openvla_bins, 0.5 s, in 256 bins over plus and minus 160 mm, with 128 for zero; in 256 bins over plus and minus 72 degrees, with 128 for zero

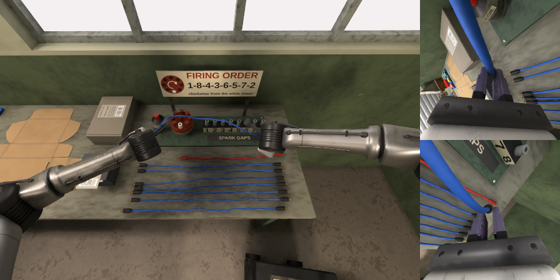R 227 20 672, 29 15 95, 51 -86 -2, 14. L -251 7 665, -39 -5 92, 45 86 23, 14. Base. Head 0 58. Camera 709, 0 -53 -85

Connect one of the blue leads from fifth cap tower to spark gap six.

106 105 134 142 109 168 0 179 103 124 143 154 86 0 128 128 128 128 128
